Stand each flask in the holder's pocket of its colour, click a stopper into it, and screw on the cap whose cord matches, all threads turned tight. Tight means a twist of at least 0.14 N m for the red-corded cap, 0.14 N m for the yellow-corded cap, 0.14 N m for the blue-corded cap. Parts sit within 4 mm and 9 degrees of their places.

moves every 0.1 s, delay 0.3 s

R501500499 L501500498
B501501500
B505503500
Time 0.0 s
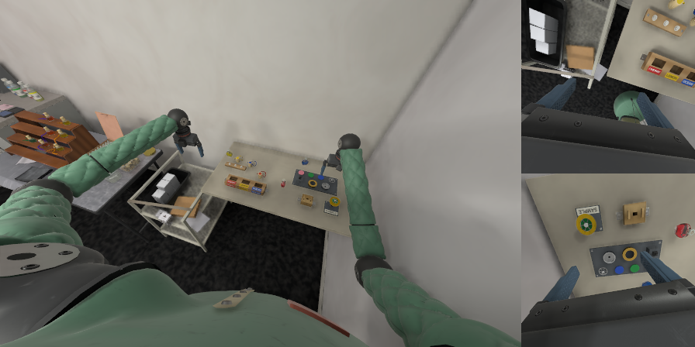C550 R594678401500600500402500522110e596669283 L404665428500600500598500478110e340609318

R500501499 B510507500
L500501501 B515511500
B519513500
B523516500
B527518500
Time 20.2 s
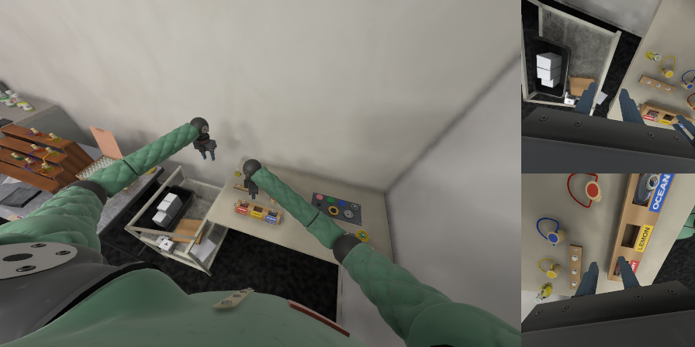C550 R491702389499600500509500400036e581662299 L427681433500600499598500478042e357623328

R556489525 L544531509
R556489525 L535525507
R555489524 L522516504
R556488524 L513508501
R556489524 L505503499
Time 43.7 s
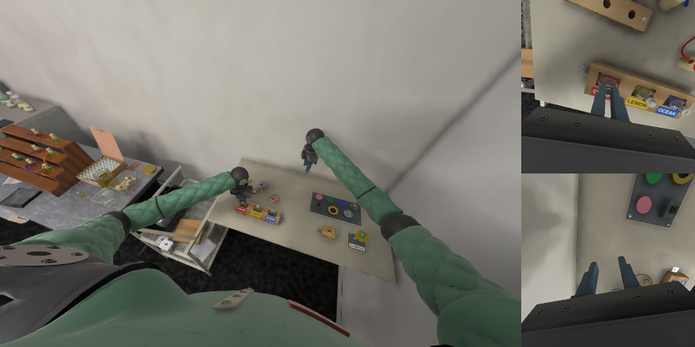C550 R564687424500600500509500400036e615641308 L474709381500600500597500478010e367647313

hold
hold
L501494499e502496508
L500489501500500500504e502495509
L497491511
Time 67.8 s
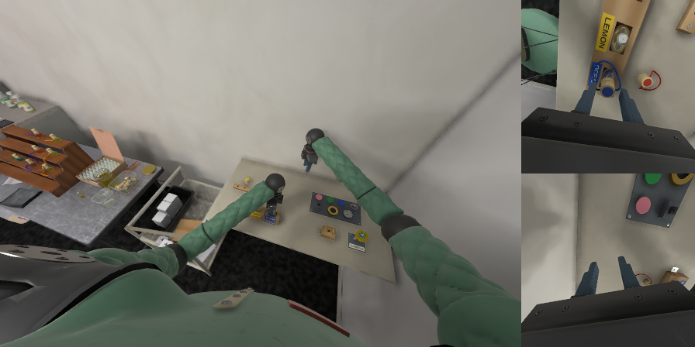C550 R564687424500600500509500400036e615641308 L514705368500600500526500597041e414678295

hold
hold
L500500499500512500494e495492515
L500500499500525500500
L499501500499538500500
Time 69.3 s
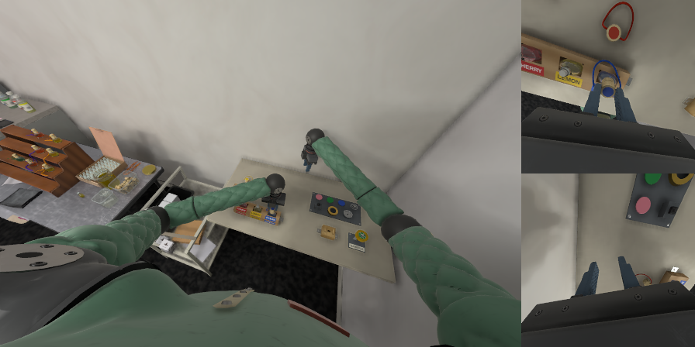C550 R564687424500600500509500400036e615641308 L514705367500600500595500469025e395656323

L500500499501551500500
L500501500501551500500e500474526
L500501500501551500500
L500501500501552500500
L500501500501551500500
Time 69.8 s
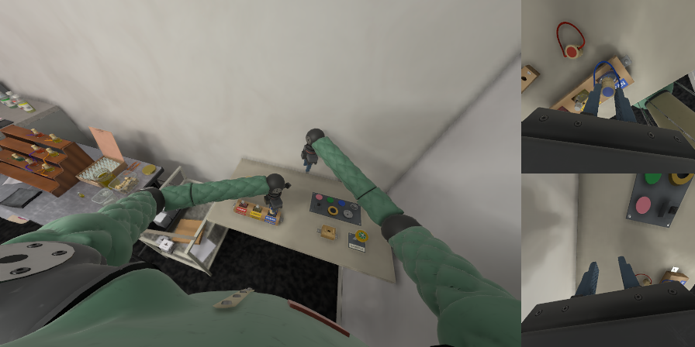C550 R564687424500600500509500400036e615641308 L514705367501600499526499403025e391643336

L500501500501551500500
L500501500501551500500
L500501500501549500500
L500501500501545500500
L500501500501537500500
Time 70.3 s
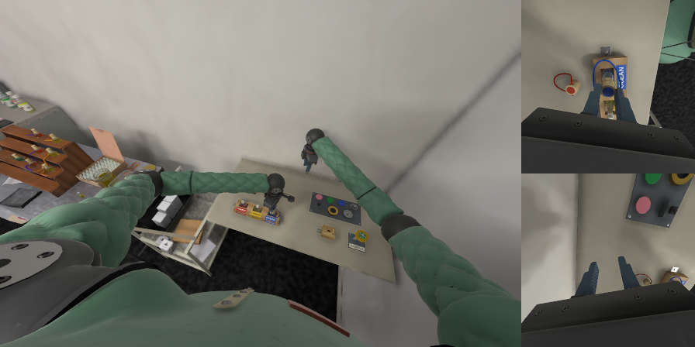C550 R564687424500600500509500400036e615641308 L514705367500600499434499425025e391630348

L500501500501531500500
L500501500501526500500e505486511
L500501500501522500500
L501501500501519500500
L501501499501517500500
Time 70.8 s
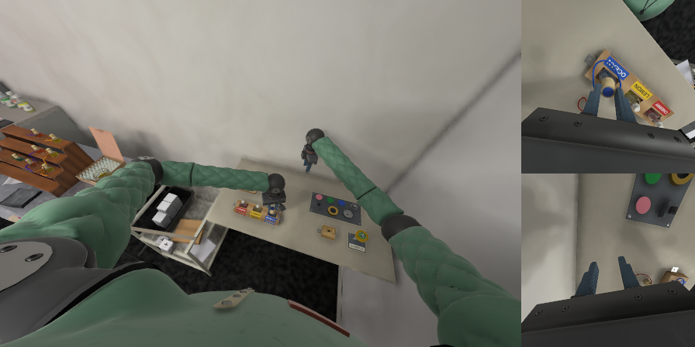C550 R564687424500600500509500400036e615641308 L513706367500600499401499489025e392621355

L501501499501516500500
L500501499500515500500
L500501500500511500500
L500500499500498500500
hold
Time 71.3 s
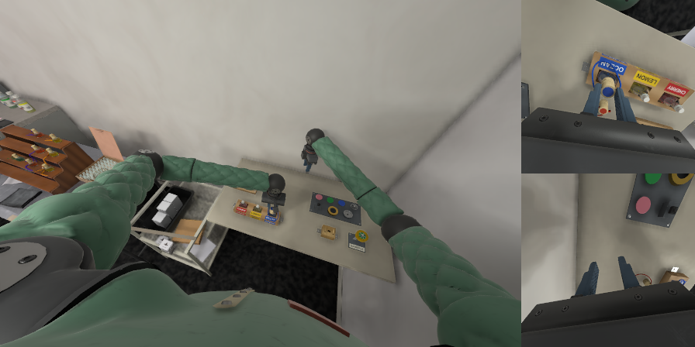C550 R564687424500600500509500400036e615641308 L514706367499600500403499522025e393616358

hold
hold
hold
L500500499500492500500
L500500499500486500519
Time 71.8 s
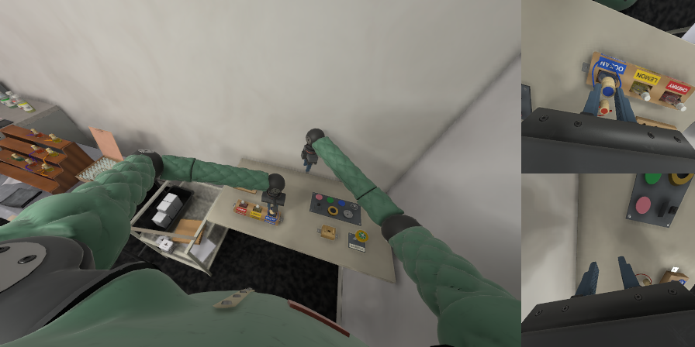C550 R564687424500600500509500400036e615641307 L513706367500600499403500523025e393616358

L500500498500491500500
L500500499501497500500
hold
hold
L501500499
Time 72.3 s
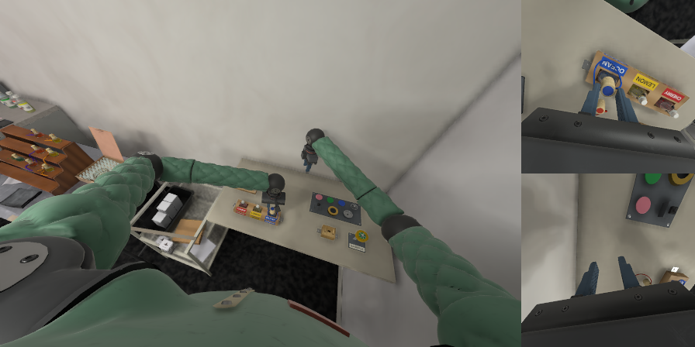C550 R564687424500600500509500400036e615641307 L513705367500600499401500510040e393617357

hold
hold
hold
hold
hold
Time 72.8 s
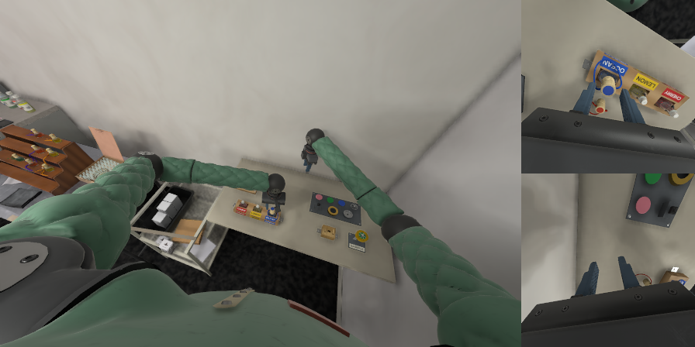C550 R564687424500600500509500400036e615641307 L514705367500600500400500510044e393617357

L500501498
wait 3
L500493499
L500486500
L496485506500498500500
L490488514500495500506
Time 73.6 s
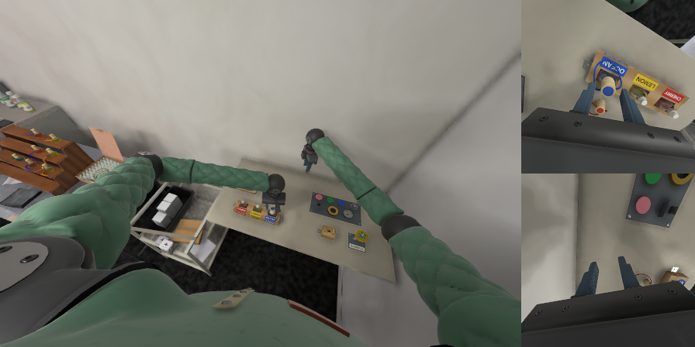C550 R564687424500600500509500400036e615641307 L513705367500600500400500510044e393617357

L483495527500487500500
L477503537500478500500
L473508541500471500500
L473509543500468500500
L474510542500467500500
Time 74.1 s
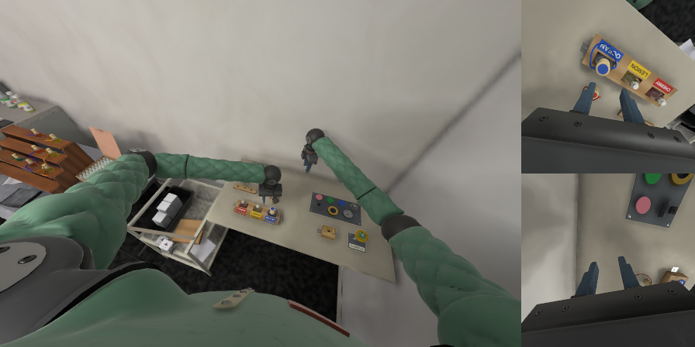C550 R564687424500600500509500400036e615641307 L508699376500600500400500496050e388614357

L473511542500466500500e496502497
L473510542501467500500
L473509543501467501500
L473511542500467501500
L475510540501468500500
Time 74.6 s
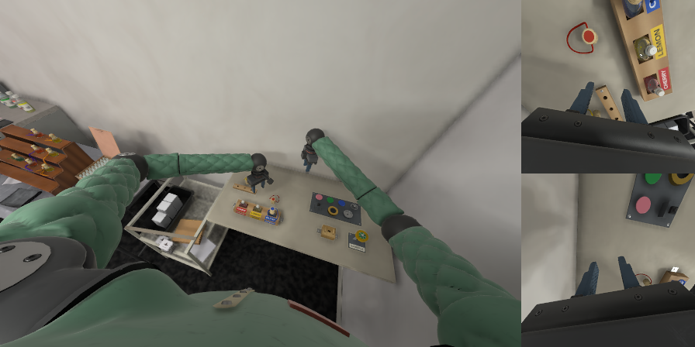C550 R564687424500600500509500400036e615641307 L493705400500600499422500438050e381615353

L478509536501473500500
L481507530501480500500
L488505519501489500500
L494502509501496500500
L498501503500499501500
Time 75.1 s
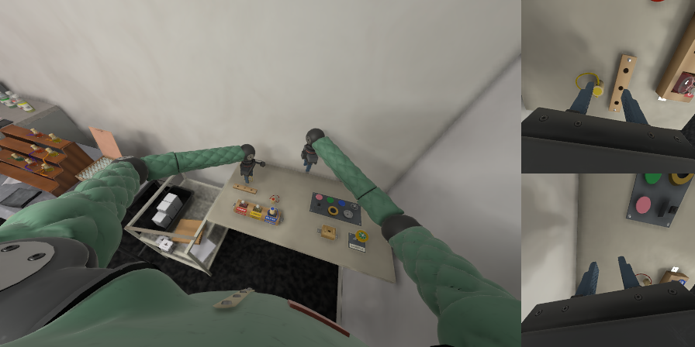C550 R564687423500600500509500400036e616641307 L479710422500600499468499405050e381617351

L500500500
L501500499
hold
hold
hold
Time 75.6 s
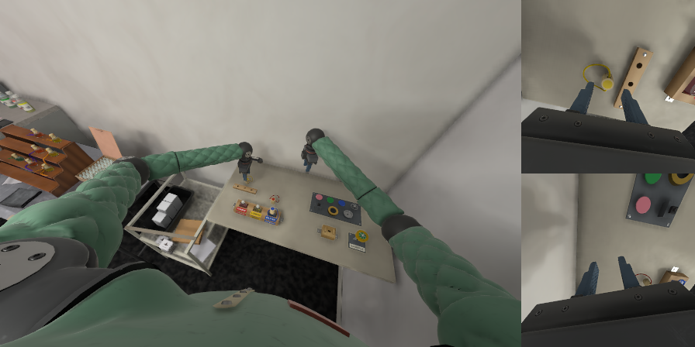C550 R564687423500600500509500400036e615641307 L476711426500600499475499403050e382618351

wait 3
L501499498
hold
L501500499
hold
L501502499
L500506499
L501511498
L501516498501500500500
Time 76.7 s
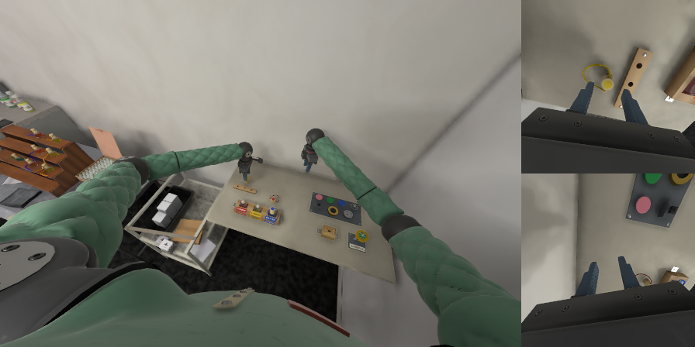C550 R564687423500600500509500400036e615641307 L476711426500600499475499403050e382618351

L501517499
L500516499
L500512499e511504503
L500508499e510502504
L501503499
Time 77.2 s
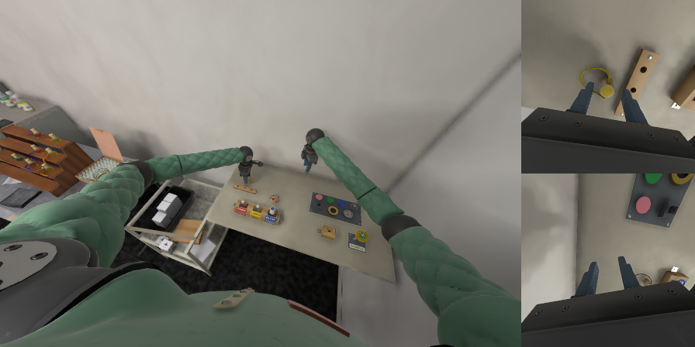C550 R564687423500600500509500400036e615641307 L476718426500600500475500403050e384621350

hold
L501500499500500500460
L500500499500500500460
L500500499500500500460
L500500499500500500460
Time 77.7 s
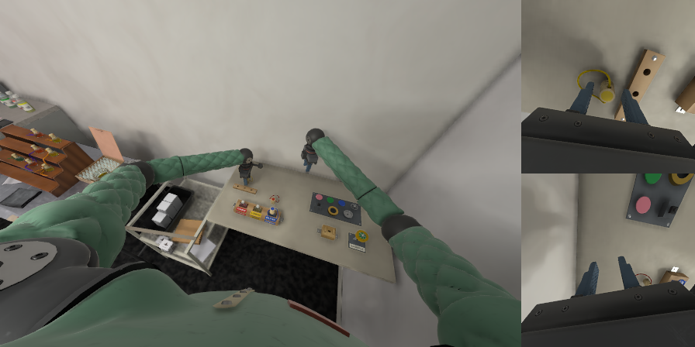C550 R564687423500600500509500400036e615641307 L476721426500600500475500403050e385621350

hold
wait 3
L501493498
L501485498500498500500
L503479494500488500500
L505477489500477500500
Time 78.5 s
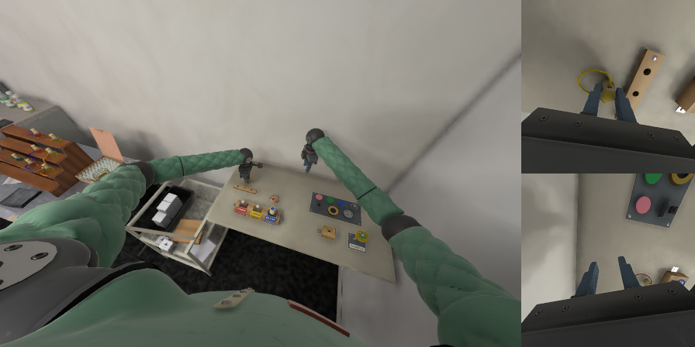C550 R564687423500600500509500400036e615641307 L476721426500600500475500403025e385621350

L506480485500469500500
L507486484500464500500
L508489483500462500500e502507496
L508490482500461500500
L508493482500462500500
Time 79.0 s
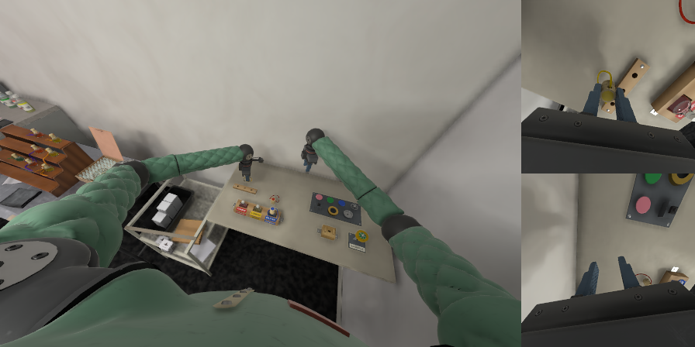C550 R564687423500600500509500400036e615641307 L478711422500600500506500400025e381620349

L508494481500461500500
L509493481500461500500
L508495481500462500500e506512494
L509496481499462500500
L509495481500462500500
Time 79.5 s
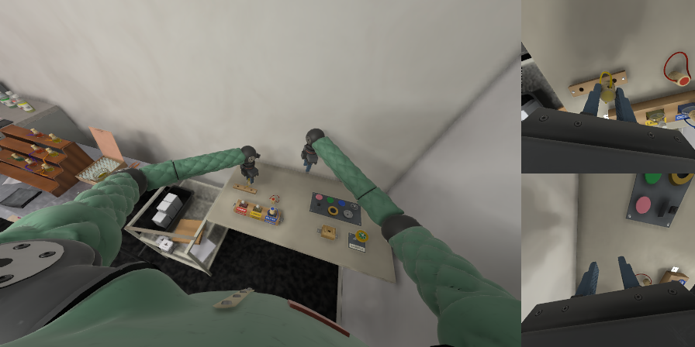C550 R564687424500600500509500400036e615641307 L482706413500600500572500431025e379626344

L509496480500462500500
L509496481500462500500
L509497480500461500500e509517491
L509497480500461500500
L509497480500461500500
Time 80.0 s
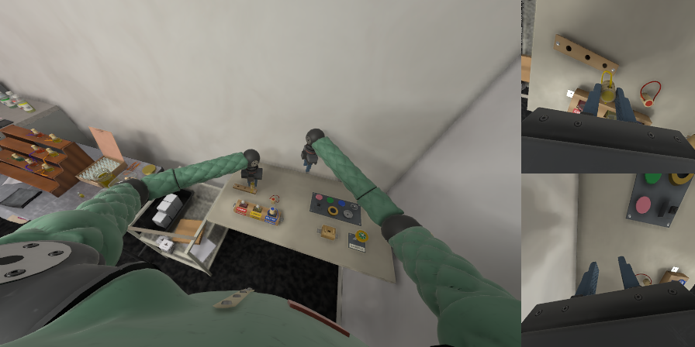C550 R564687424500600500509500400036e615641307 L487703403500600500600500497025e379634337

L508497481500461501500
L509497480500462500500
L509498480500462500500e513519486
L508500482500468500500e512516489
L506501485500476500500
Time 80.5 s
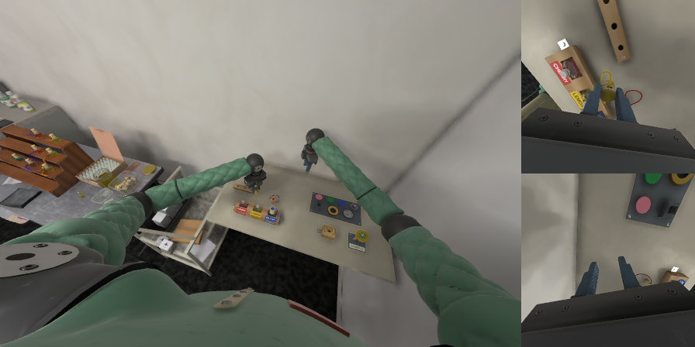C550 R564687424500600500509500400036e615641308 L491701393500600500575500566025e382644329

L505502488500485500500
L504503491500493500500
L502503496500497501500
hold
hold
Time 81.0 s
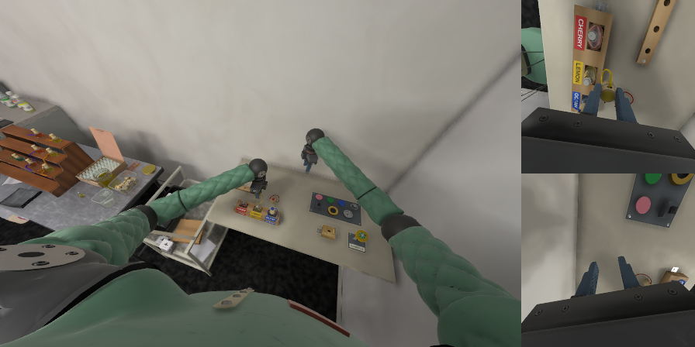C550 R564687424500600500509500400036e615641308 L495701384500600500532500595025e386653321

hold
hold
hold
hold
hold
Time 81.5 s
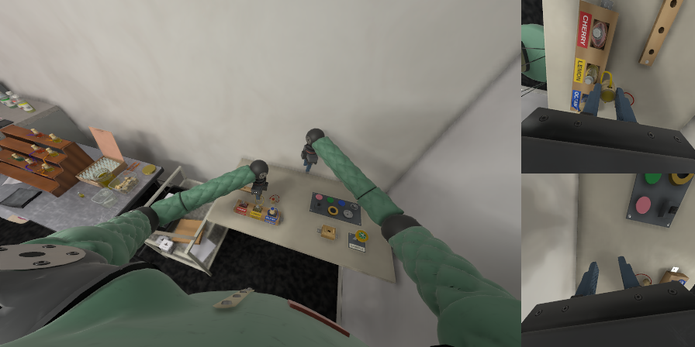C550 R564687424500600500509500400036e615641308 L496701384499600499529501596025e386654321

L499501499
hold
L500500499
hold
hold
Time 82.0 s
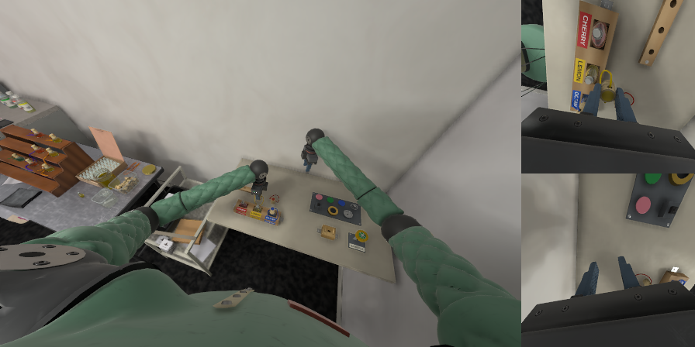C550 R564687424500600500509500400036e615641308 L496701384499600499529501596025e386654321

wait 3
L499500493501500499500
L498500486
L497501481
L497501481
L498501484
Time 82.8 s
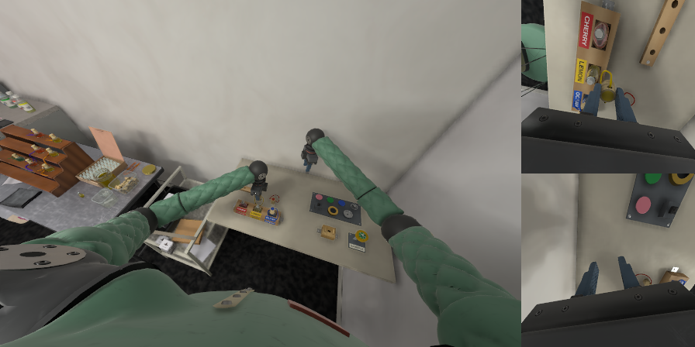C550 R564687424500600500509500400036e615641308 L495701382500600500529500596025e385654320

L499502488
L499505493
L499507496
L500507498e503499503
L501507499e504499504
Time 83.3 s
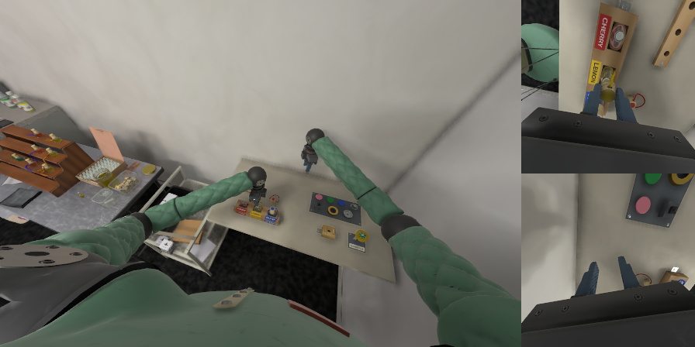C550 R564687424500600500509500400036e615641308 L494702374500600500529500596025e382655316

L500508499
L500509499
L500510499
L500511499
hold
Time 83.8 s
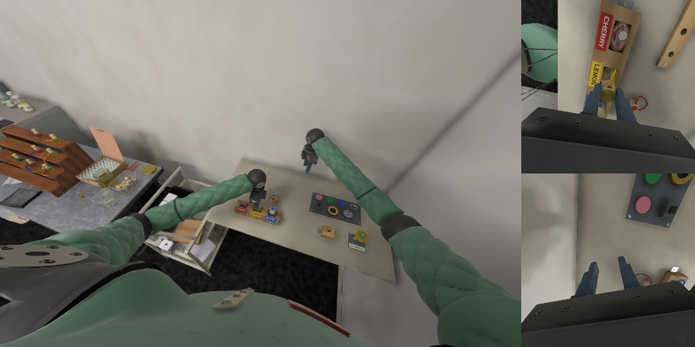C550 R564687424500600500509500400036e615641308 L494705374500600500529500596025e382655315

hold
L500507499
L500502498
L499500498
L499498498
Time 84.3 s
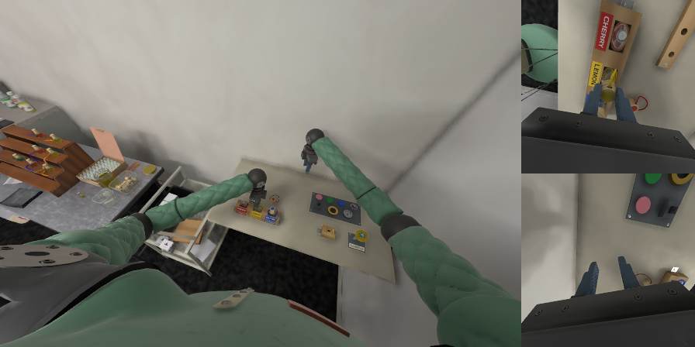C550 R564687425500600500509500400036e615641309 L494705375500600500529500596025e383655316

L500499498
L500501498
L500505499
L500507499
L501507499
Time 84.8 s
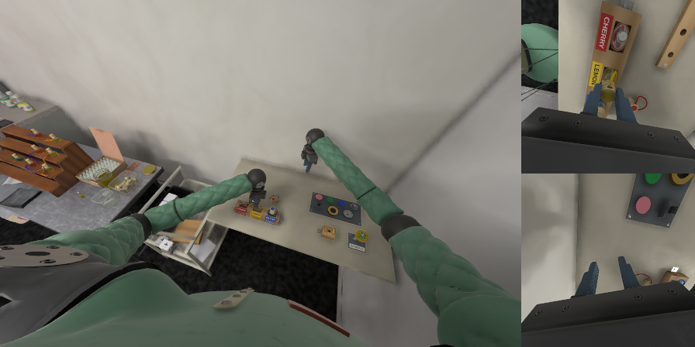C550 R564687424500600500509500400036e615641308 L494705374500600500529500596025e382655315

L501506499
hold
hold
L500502498500511500500
L500502498500525500500e497487517
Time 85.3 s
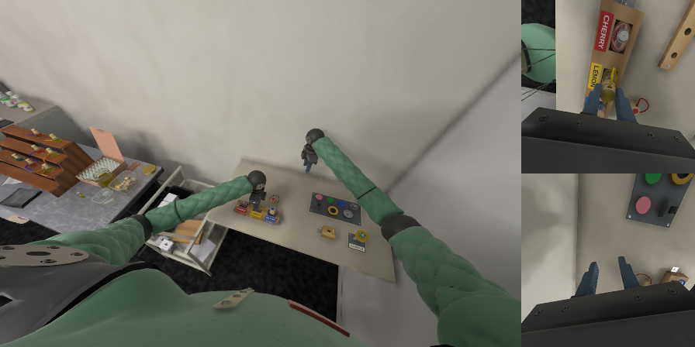C550 R564687424500600500509500400036e615641308 L494707374500600500529500596025e382656314

L500502499500539500500
L501502499500549500500
L501502499500553500500e495476527
L501502498500554500500
L500502498500555500500
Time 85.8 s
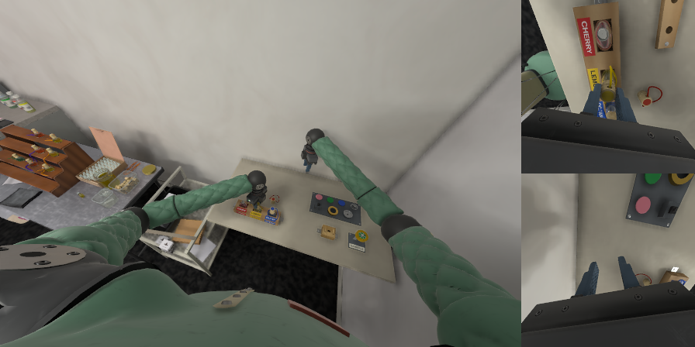C550 R564687424500600500509500400036e615641308 L494707374500600500568500574025e380651319

L500502498500555500500
L500502498500555500500e500477523
L500502498500555500500
L500502498499554500500
L500502498499555501500
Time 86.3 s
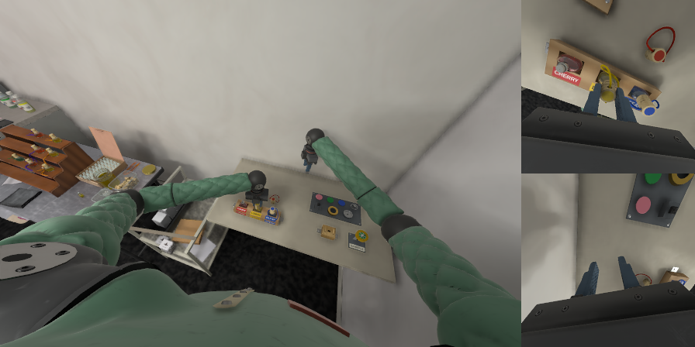C550 R564687424500600500509500400036e615641308 L494707374500600500598500479025e376638331

L500502498500554501500e505479520
L499502498500554501500
L499502498499555501500
L499502498499555500500
L499502498500554500500e506480518
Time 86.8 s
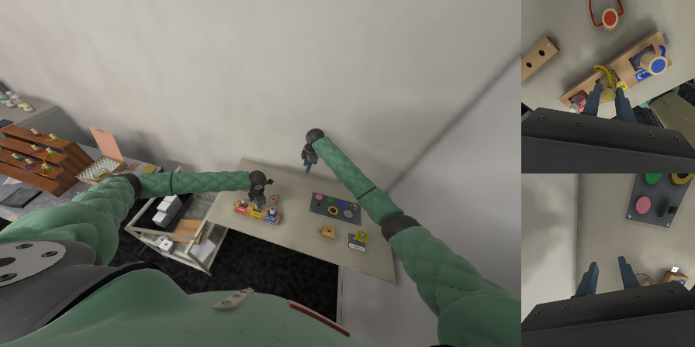C550 R564687424500600500509500400036e615641308 L494708374500600500532500405025e375627341

L499502498500554501500
L500502499500555501500
L500502499500555501500
L500502499500554500500
L500502499500555500500e510480516
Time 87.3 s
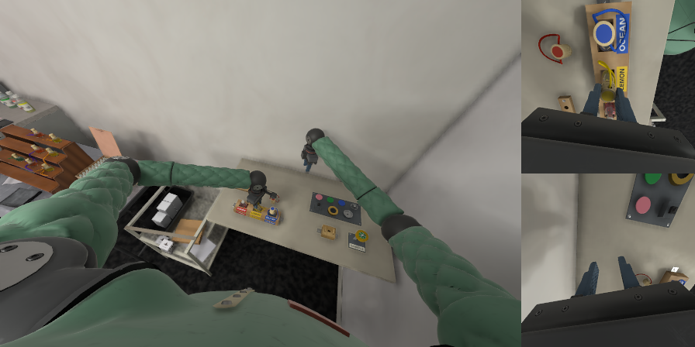C550 R564687424500600500509500400036e615641308 L494707373500600500434500424025e376615349

L500502499500555501500
L501502499500552501500
L501502499500543500500
L500502499501530500500
L500502499501517500500
